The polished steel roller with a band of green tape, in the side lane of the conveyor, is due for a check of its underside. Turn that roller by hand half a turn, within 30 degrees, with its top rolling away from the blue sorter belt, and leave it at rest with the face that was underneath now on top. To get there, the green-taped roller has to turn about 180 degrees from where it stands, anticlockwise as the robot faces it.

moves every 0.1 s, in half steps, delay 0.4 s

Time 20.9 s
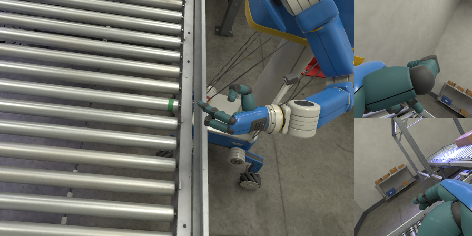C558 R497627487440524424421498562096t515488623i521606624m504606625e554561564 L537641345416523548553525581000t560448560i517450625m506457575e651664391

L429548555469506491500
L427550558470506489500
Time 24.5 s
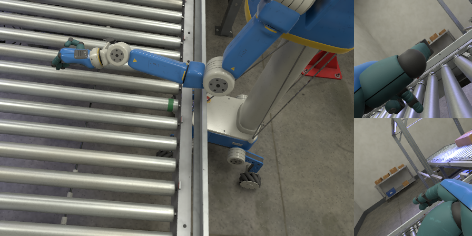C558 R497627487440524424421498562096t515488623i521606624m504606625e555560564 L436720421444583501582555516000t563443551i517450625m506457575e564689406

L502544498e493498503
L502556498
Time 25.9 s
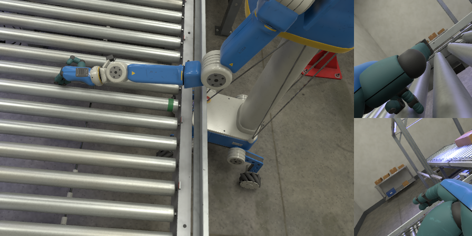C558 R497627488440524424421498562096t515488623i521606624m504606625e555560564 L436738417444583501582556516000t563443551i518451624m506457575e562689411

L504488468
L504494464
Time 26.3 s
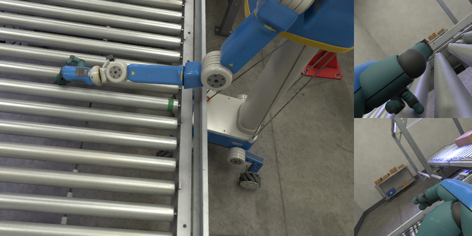C558 R497627488440524424421498562096t515488623i521606624m504606625e555560564 L435737417443582502582556516000t563443551i518452624m506457575e562689410

L500514467
L501518474
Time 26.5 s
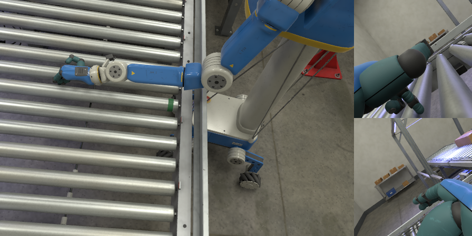C558 R497627488440524424421498562096t515488623i521606624m504606625e555560564 L435734416443582502581556516000t563443551i518453624m506457575e562689407

L502522476
L501524484
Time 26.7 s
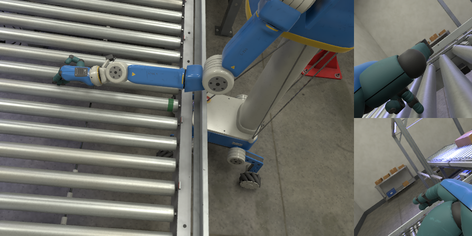C558 R498626488440523424421498562096t515488623i521606624m504606625e554560564 L436733413443582501581556516000t563443551i517450625m506457575e562688405

L499524492
L500522500
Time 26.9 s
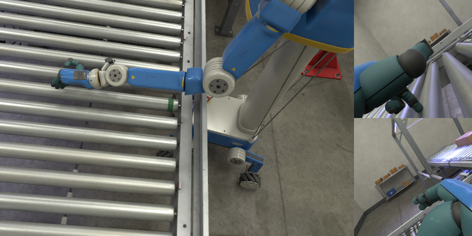C558 R497626487440524424421498562096t515488623i521606624m504606625e554561564 L435733409443582501581556516000t563443551i517449625m506457575e562688403

L501518504
hold
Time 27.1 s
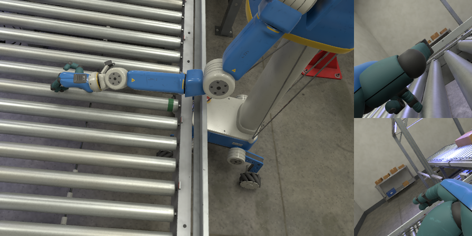C558 R498626487440524424421498562096t515488623i521606624m504606625e554561564 L436734406443582501581556516000t563443551i516448626m506457575e562688402

L500502512
hold
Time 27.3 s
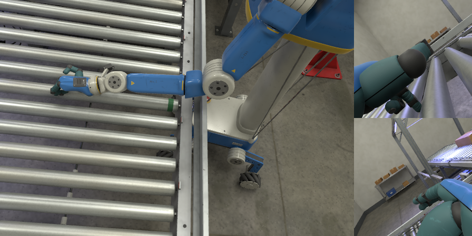C558 R497627487440524424421498562096t515488623i521606624m504606625e554561564 L436736404443582500581556516000t563443551i516447626m506457575e562688402

R503498505
L500496512
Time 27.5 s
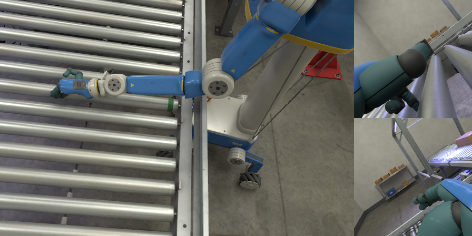C558 R497627486440524424421498562096t515488623i521606624m504606625e554561564 L436738403444583500582555517000t563443551i516447626m506457575e561688403

L500494500
L498486486
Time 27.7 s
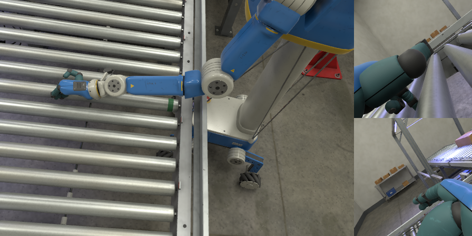C558 R497627487440524424421498562096t515488623i521606624m504606625e555561564 L436739403444583500582555517000t563443551i516447626m506457575e561688403

L502462480
L507434483
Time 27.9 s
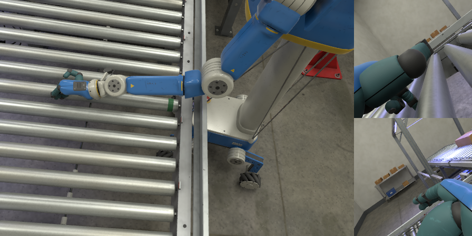C558 R497627487440524424421498562096t515488623i521606624m504606625e555560564 L436739403444583500582555517000t563443551i516447626m506457575e561688403

L516414491
L525402496e522478423
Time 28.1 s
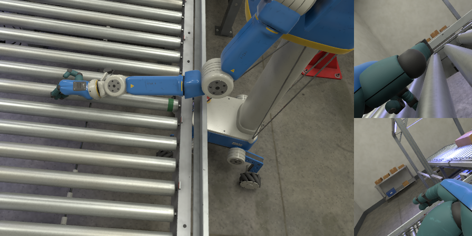C558 R497627487440524424421498562096t515488623i521606624m504606625e555560564 L436738403444583500582555516000t563443551i516448626m506457575e561688403

L532398502e523476427
L536402502
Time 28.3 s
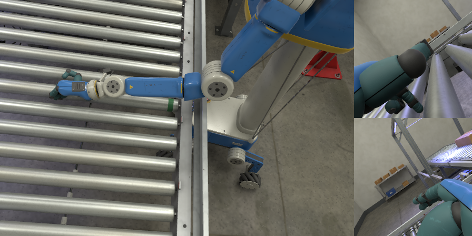C558 R497627487440524424421498562096t515488623i521606624m504606625e555561564 L435735401444583500582555516000t563443551i517450625m506457575e562687398

L536416502
L535432500
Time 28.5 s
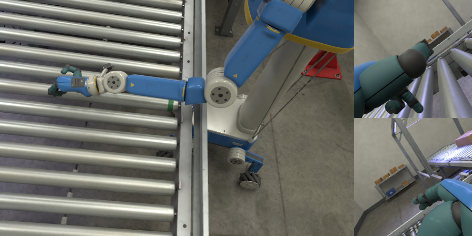C558 R497627487440524424421498562096t515488623i521606624m504606625e555560564 L436727400444583500582555516000t563443551i517450625m506457575e564685390

L522460500
hold
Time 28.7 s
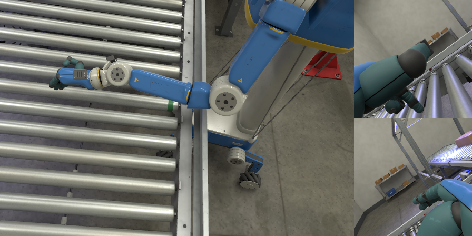C558 R497627487440524424421498562096t515488623i521606624m504606625e554560564 L440716400444583500582555516000t563443551i517450625m506457575e567683382

hold
hold
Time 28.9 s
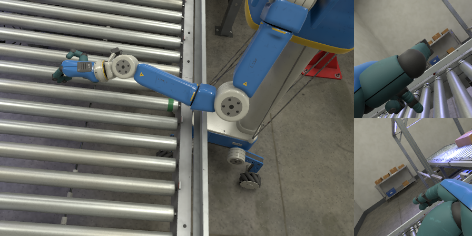C558 R497627487440524424421498562096t515488623i521606624m504606625e555560564 L443707400444583501582555516000t563443551i517450625m506457575e569681377

hold
hold
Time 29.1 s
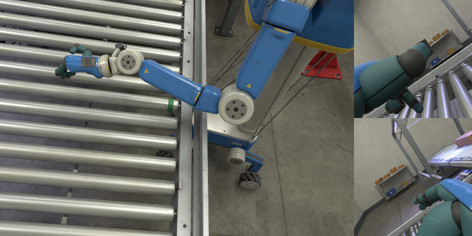C558 R497627487440524424421498562096t515488623i521606624m504606625e555560564 L446703400444583501582555516000t563443551i517450625m506457575e571680374

Lt502500502i500497501
Lt510505518i499484503m500499511
